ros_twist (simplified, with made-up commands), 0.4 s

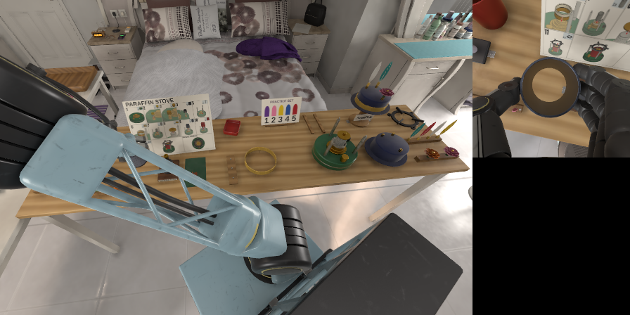R 737 217 174, 47 -16 -87, -31 -95 1, 80, tips 0 -55 176, 30 41 178, 0 49 178, -30 42 178. Base. Camera 2 161 871, 50 -35 -79, -57 -82 0

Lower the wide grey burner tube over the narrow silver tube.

twist: {linear: {x: -0.095, y: -0.177, z: 0.197}, angular: {x: 0.00, y: 0.00, z: -0.41}}
gripper: {position: 0.066}
thumb: {thumb_x: 0.000, thumb_y: 0.000, thumb_z: 0.000}
index: {index_x: 0.000, index_y: 0.000, index_z: 0.000}
middle: {middle_x: 0.000, middle_y: 0.000, middle_z: 0.000}
ring: {ring_x: 0.000, ring_y: 0.000, ring_z: 0.000}
cmd_vel: {linear: {x: 0.000, y: 0.000}, angular: {z: 0.000}}
